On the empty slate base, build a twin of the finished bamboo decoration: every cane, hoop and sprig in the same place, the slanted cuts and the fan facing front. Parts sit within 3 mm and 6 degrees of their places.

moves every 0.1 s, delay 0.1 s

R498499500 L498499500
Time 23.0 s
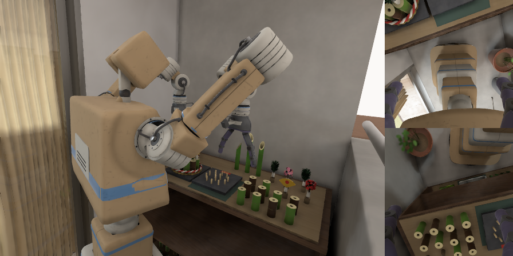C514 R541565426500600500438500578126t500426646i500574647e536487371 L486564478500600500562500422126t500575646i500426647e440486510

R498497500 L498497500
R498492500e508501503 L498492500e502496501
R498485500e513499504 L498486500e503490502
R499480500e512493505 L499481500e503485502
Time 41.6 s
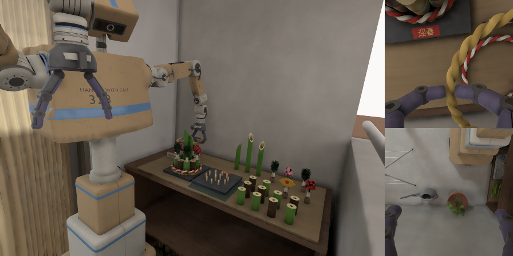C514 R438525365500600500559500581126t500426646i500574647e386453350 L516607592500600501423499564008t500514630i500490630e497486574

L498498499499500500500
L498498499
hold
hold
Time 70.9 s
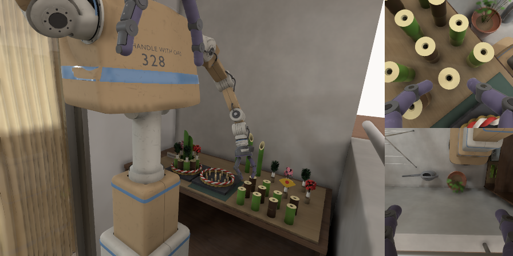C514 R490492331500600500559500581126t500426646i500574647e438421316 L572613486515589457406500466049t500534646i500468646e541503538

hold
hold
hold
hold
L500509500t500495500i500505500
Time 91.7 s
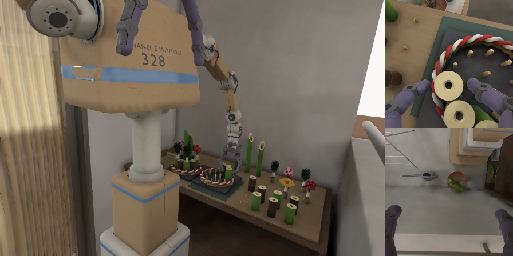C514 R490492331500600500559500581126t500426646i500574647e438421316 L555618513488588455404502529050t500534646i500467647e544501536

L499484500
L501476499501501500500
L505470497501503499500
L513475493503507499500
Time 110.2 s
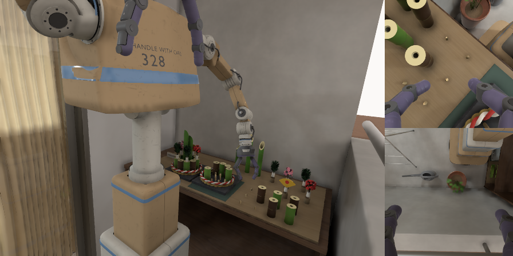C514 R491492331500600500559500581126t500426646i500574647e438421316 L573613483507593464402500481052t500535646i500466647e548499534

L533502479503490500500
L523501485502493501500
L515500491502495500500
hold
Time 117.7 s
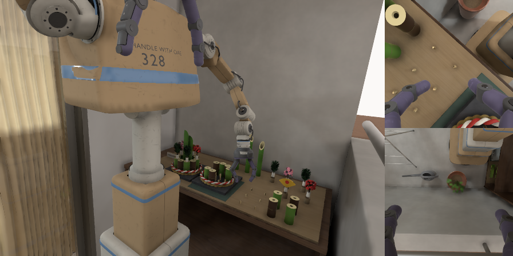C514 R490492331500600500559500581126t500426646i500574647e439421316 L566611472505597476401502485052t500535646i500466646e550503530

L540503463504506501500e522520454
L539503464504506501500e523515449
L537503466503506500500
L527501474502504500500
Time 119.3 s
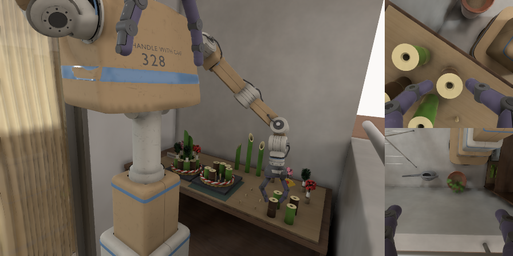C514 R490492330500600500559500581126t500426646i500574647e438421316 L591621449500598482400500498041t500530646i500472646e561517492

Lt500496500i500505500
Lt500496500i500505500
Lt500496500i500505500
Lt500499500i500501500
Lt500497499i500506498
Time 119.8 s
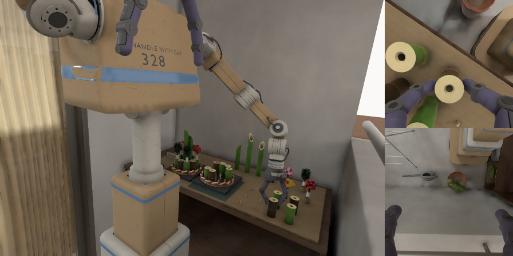C514 R490492330500600500559500581126t500426646i500574647e438421316 L591623449500598482400500498033t500526646i500476647e560518491

Lt500493498i500511496
Lt500491498i500513496
L499493499
L498482500
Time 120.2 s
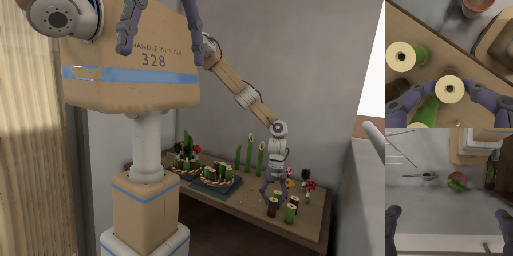C514 R490492330500600500559500581126t500426646i500574647e438421316 L591623449500598482400500498031t500525646i500477646e560518491

L498470501
L498462501
L495459506
L490462514e504480528
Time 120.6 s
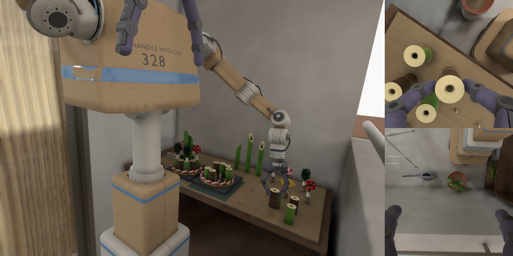C514 R490492330500600500559500581126t500426646i500574647e438421316 L590609449501598482400501498031t500525646i500477646e562514499

L483472525
L476483535
L472492541
L470496544
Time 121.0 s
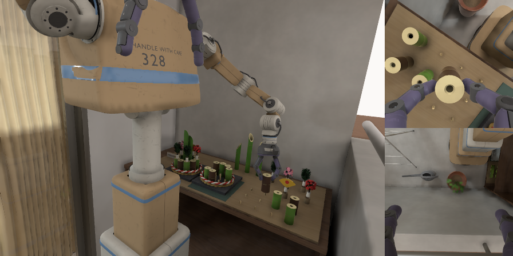C514 R490492330500600500559500581126t500426646i500574647e438420316 L583600462501598483400501498031t500525646i500477646e561505514

L469497542
L468497541
L466497539
L464497538
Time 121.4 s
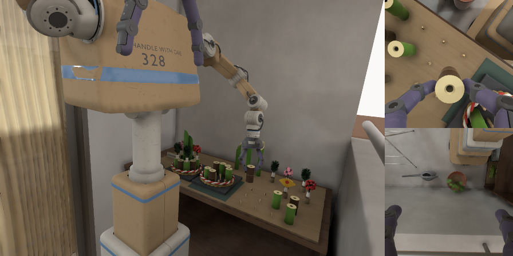C514 R490492331500600500559500581126t500426646i500574647e438421316 L568599483501598483400500498031t500525646i500477646e554492533

L463496537
L462496536
L461497535
L461497534
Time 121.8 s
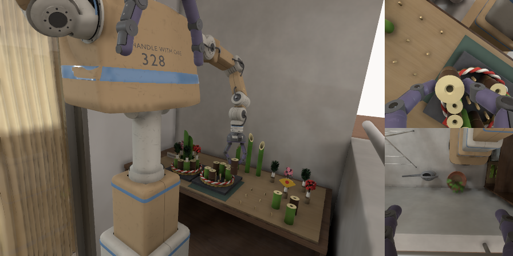C514 R490492331500600500559500581126t500426646i500574647e438421316 L555598497500599483400500498031t500525646i500477646e551482539

L461497533
L460497533
L461497532
L461497530
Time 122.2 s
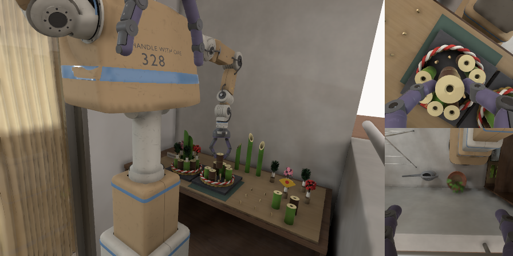C514 R490492331500600500559500581126t500426646i500574647e439421316 L539597512500598483400500498031t500525646i500477646e550475541

L466497526
L474498520
L484498513
L492498505
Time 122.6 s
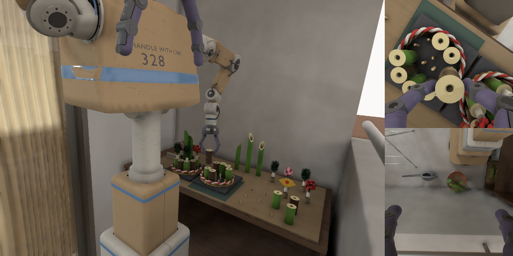C514 R490492331500600500559500581126t500426646i500574647e439421316 L526597523500598482400500498031t500525646i500477646e547476542

hold
hold
hold
L499508499
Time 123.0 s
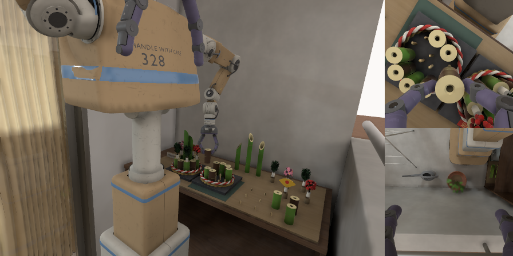C514 R491492331500600500559500581126t500426646i500574647e439421316 L525596523500598482400500498031t500525646i500477646e547476543

L500517498
L500522498
L499521498
L498519496t500491497
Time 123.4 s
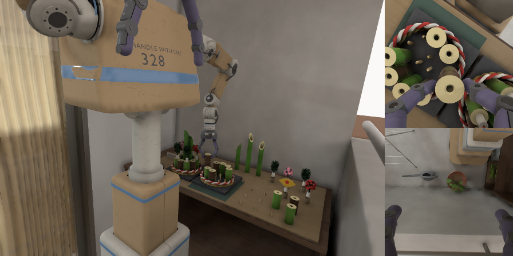C514 R490492331500600500559500581126t500426646i500574647e439421316 L526604523500598482400500498031t500525646i500477646e545482543

L499518495
L499517497
L498517499
L499517499
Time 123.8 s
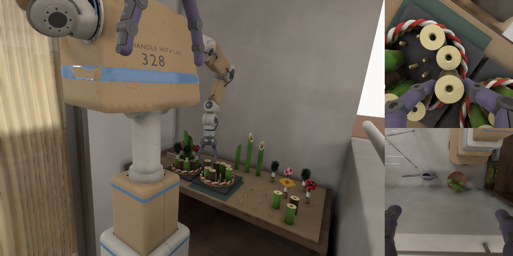C514 R490492331500600500559500581126t500426646i500574647e439421316 L526614521500598482400500498031t500525646i500477646e541492543

L499514500e499514495
L499508500e501508496
hold
hold
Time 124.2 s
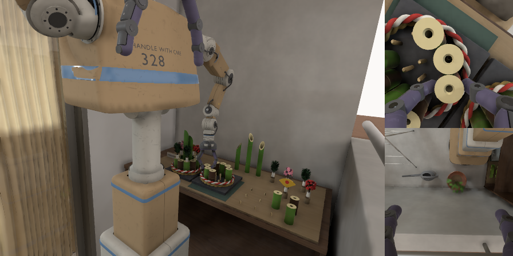C514 R490492331500600500559500581126t500426646i500574647e439421316 L526618521500598482400500498031t500525646i500477646e540496541

hold
Lt500496499i500506499
Lt500501500i500501500
Lt500502500i500498500
Lt500504500i500496500
Lt500509500i500490500
hold
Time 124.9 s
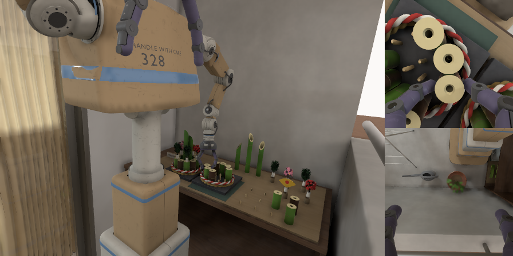C514 R490492331500600500559500581126t500426646i500574647e439421316 L526618521500598482400500498036t500528646i500475647e540495541

Lt500504500
hold
L499493500
L499484500
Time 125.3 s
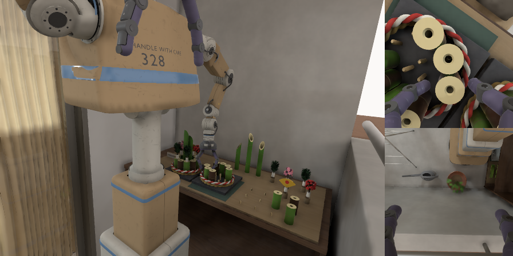C514 R490492331500600500559500581126t500426646i500574647e439421316 L526618521500598482400500498051t500535646i500466647e540495542

L499474500
L499467500
L499461499
L498456500
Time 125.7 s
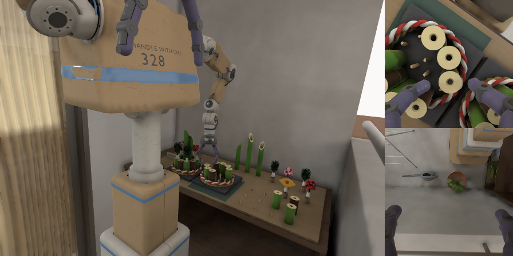C514 R490492331500600500559500581126t500426646i500574647e439421316 L526606521500599483400500498051t500535646i500466647e545483543

L499454500
L499453500
L499460499
L499471499
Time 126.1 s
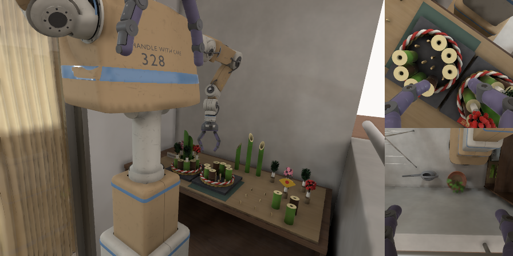C514 R490492331500600500559500581126t500426646i500574647e439421316 L526589522500599483400500498051t500535646i500466647e549470542

L498481500
hold
hold
hold
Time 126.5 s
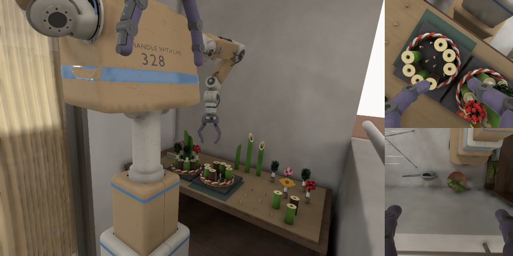C514 R490492331500600500559500581126t500426646i500574647e439421316 L526581521500599483400500498051t500535646i500466647e552463540

R498501500 L499501500
R498508499e501509500 L499507500e500507500
R498516499e501518500 L499515499e500515500
R498522500e501523500 L498522499e500522500
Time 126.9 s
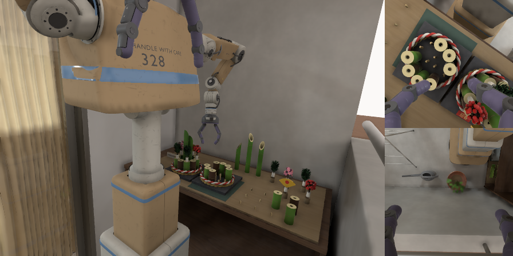C514 R490494331500600500559500581126t500426646i500574647e439422315 L526583522500598482400500498051t500535646i500466647e551465540

R498524500e501523499 L498524500e499524501
R498523500e501522499 L499523500e499522501
R498518500e501520501 L499518500e500518499
R498511500e500515503 L498510500e502511498
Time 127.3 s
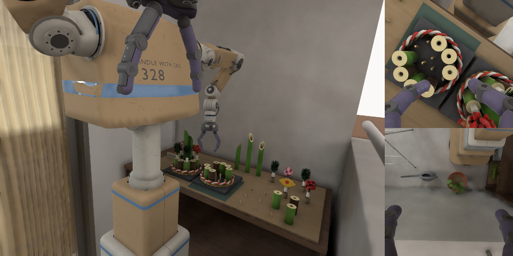C514 R490506331500600500559500581126t500426646i500574647e439434315 L526594521500598482400500498051t500535646i500466647e551477540

hold
L499499500500500500500
hold
hold
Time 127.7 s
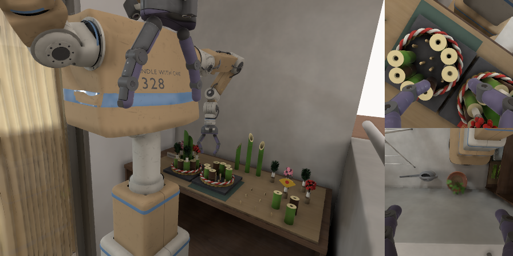C514 R490507331500600500559500581126t500426646i500574647e438436316 L526596522500598483400500498051t500535646i500466647e551478540

hold
L508501493499500500500
L520504485498500500500
L531507477497500500500
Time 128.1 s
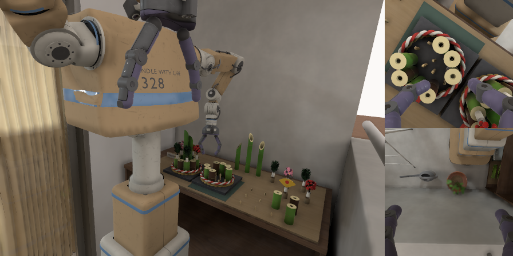C514 R490507331500600500559500581126t500426646i500574647e439436316 L528597519500598481400500498051t500535646i500466647e551478540

L539508472495500500500
L542509470495500500500
L544509468495500500500
L544509469495500500500
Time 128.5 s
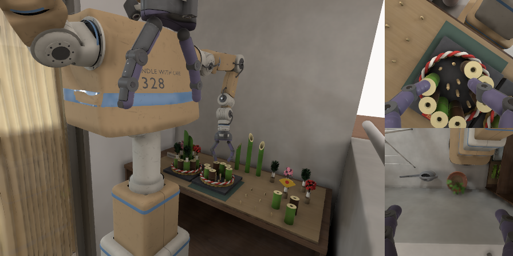C514 R490507331500600500559500581126t500426646i500574647e439436316 L545601506500597475400499498051t500534646i500466647e552478539

L544509469495500499500
L543509469495500499500
L543509468495500500500
L544509468495500500500
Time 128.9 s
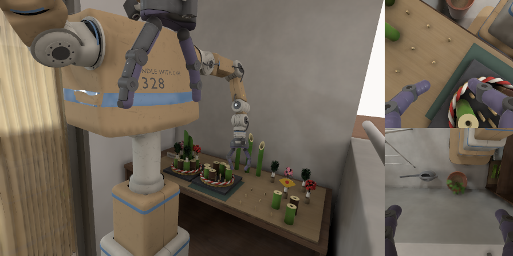C514 R490507331500600500559500581126t500426646i500574647e438436316 L565606492500594467400499498051t500534646i500466647e552488539

L545510468495500499500
L543510469495500499500
L543509469495500499500
L541508470496500499500
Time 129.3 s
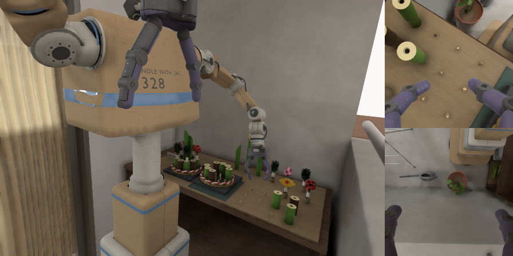C514 R490507331500600500559500581126t500426646i500574647e438436316 L586611476500591458400499498051t500534646i500466647e554509531

L540508471496500499500
L531506477497499499500
L521504484498499499500
L511501492
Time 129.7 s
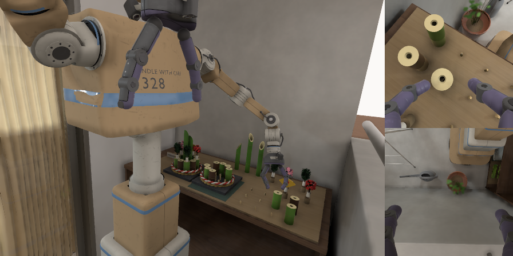C514 R491508331500600500559500581126t500426646i500574647e438436316 L600614466500589453400499498051t500534646i500466647e559518520

hold
hold
hold
hold
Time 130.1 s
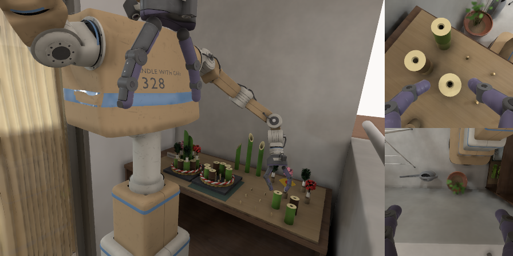C514 R490507331500600500559500581126t500426646i500574647e438436316 L601615465501588453400500498051t500534646i500466647e560520517

hold
hold
L498498500
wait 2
L498507500t500495500i500505500
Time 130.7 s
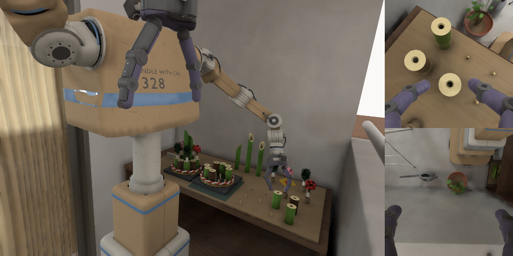C514 R490507331500600500559500581126t500426646i500574647e438436316 L601615465501588453400500498051t500534646i500466647e560520517

L498516499
L498518499t500495500i500505500
L498514500t500495500i500505500
L499507500t500495500i500505500
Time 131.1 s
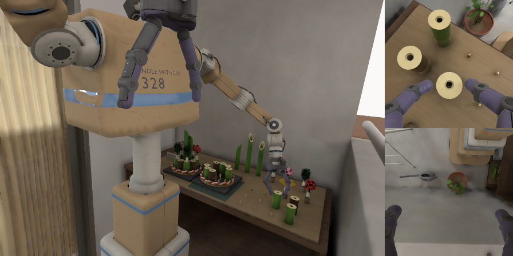C514 R490507331500600500559500581126t500426646i500574647e438436316 L601621465500588453400499498041t500529646i500471647e560524512

Lt500495500i500505500
Lt500496500i500505500
L498498500t500499500i500501500
Lt500497499i500506498
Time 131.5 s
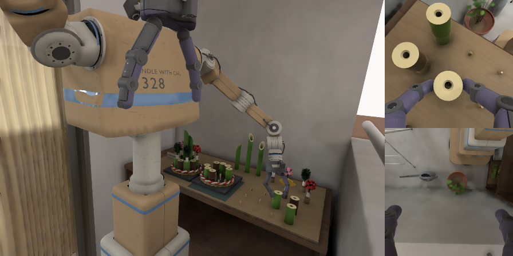C514 R490507331500600500559500581126t500426646i500574647e438436316 L601623465501588453400500498033t500525646i500475647e560524511

L498496500t500493498i500511497
L499487500t500491497i500514496
L499476500i500513496
L498465500t500491497i500513496
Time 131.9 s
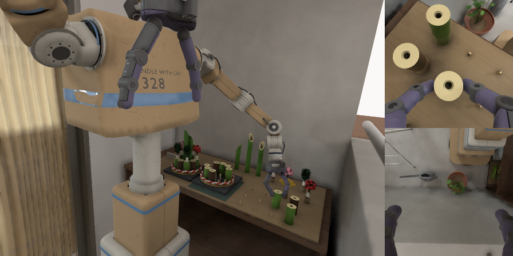C514 R490507331500600500559500581126t500426646i500574647e438436316 L601621465501589454400500498031t500524646i500476646e560523513

L496460501e500476522
L488460506499496500500e494471530
L478466511499491500500
L468476517500487500500
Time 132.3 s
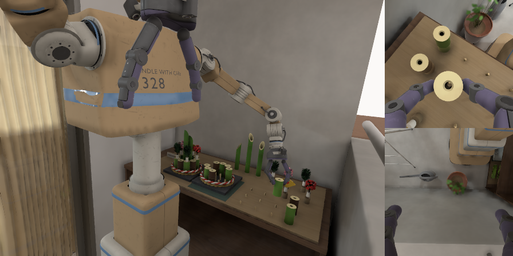C514 R490507331500600500559500581126t500426646i500574647e438436316 L600606466503589454400500495031t500524646i500476646e559513524

L460487521499484500500
L457494522499483500500
L456495522499482501500
L456496522499482501500
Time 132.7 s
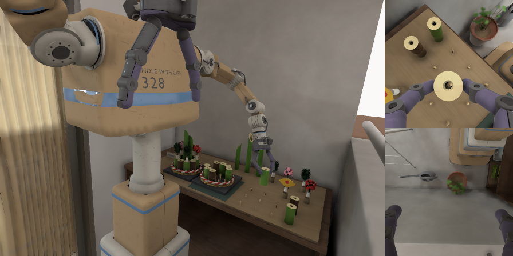C514 R490507331500600500559500581126t500426646i500574647e438436315 L585599475513589456404501473031t500524646i500476646e553496538

L456496523499482500500
L457496523499482499500
L459496522499482499500
L459496522499482499500
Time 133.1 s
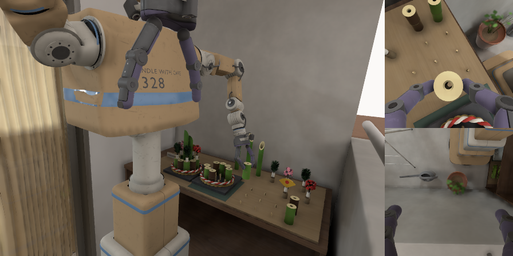C514 R490507331500600500559500581126t500426646i500574647e438436315 L567598486524589460415500448031t500524646i500476646e552485539

L458496522500483499500
L459497522500483499500
L462498520500484499500
L469498516500487499500
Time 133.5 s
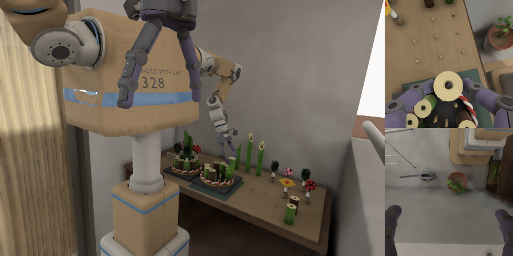C514 R490507331500600500559500581126t500426646i500574647e439436315 L550596496534589468432499427031t500524646i500476646e549490542

L478498511500491499500
L488499505
L496499501
hold
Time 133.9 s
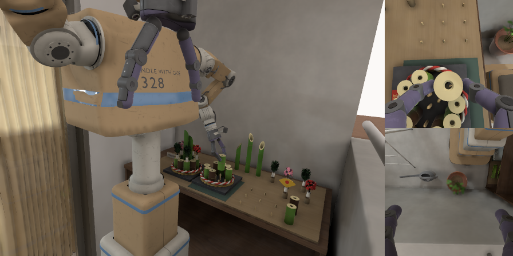C514 R490507331500600500559500581126t500426646i500574647e439436316 L541596502538588473443500418031t500524646i500476646e543496544

hold
L498499499500499500500
hold
L498503499501500499500
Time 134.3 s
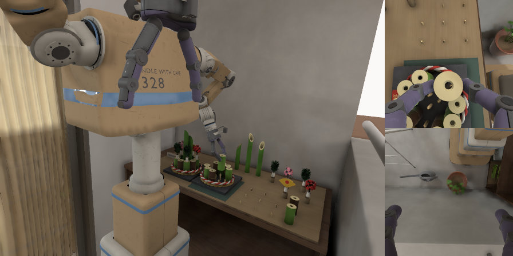C514 R490507331500600500559500581126t500426646i500574647e439436316 L541596502538588473443500418031t500524646i500476646e543496545

L499510499502501499500
L498517499502500499500
L498522500
L496522501
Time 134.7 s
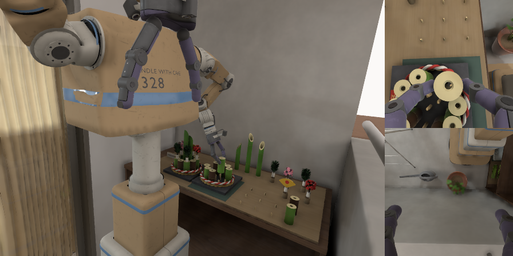C514 R490507331500600500559500581126t500426646i500574647e439436316 L541601501539588475443502418031t500524646i500476646e540500545

L495519501
L495517500
L497517500
L498518500e498514496
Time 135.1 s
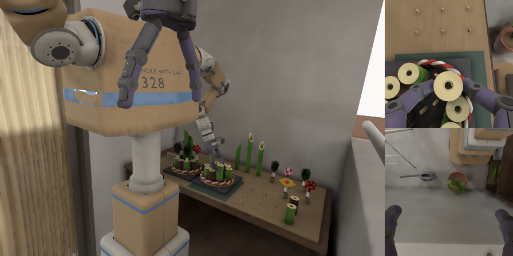C514 R490507331500600500559500581126t500426646i500574647e439436316 L540610502540588475443502418031t500524646i500476646e536507545

L499518500
L499512500
hold
L498500500
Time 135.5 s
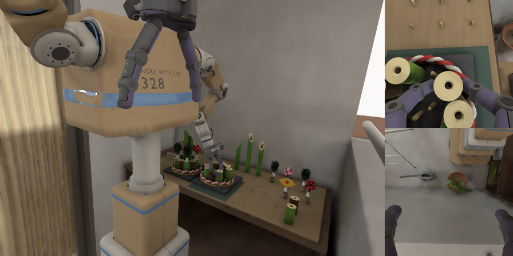C514 R490507331500600500559500581126t500426646i500574647e439436316 L540618502540588475443502418031t500524646i500476646e535513543

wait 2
Lt500496499i500507498
L499498500t500499500i500501500
Lt500502500i500498500
Lt500504500i500496500
Lt500509500i500491500
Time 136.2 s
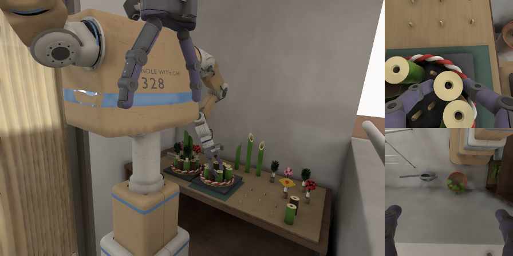C514 R490507331500600500559500581126t500426646i500574647e439436316 L539618502539588475443502418035t500526646i500474647e535513543

Lt500508500
hold
hold
L499493500
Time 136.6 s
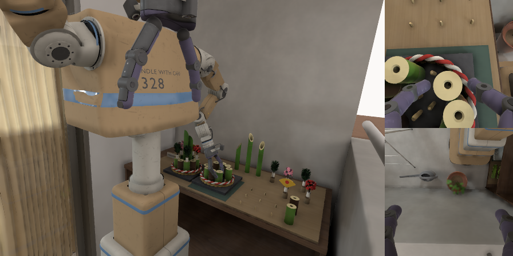C514 R490507331500600500559500581126t500426646i500574647e439436316 L539618502539588475443502418051t500534646i500467647e535513543

L499482500
L503473497500502500500
L511471493500505500500
L522477486500508500500
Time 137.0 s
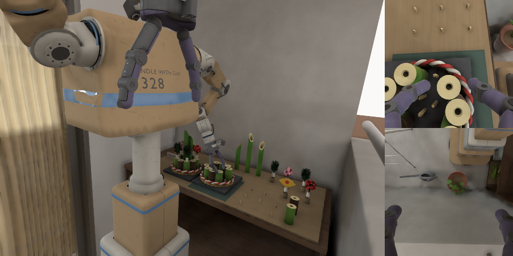C514 R490507331500600500559500581126t500426646i500574647e439436316 L542609501538589474440502420051t500534646i500466647e539505544

L535488479499512500500
L544497474499515500500
L546499474499516500500
L546499474499516501500
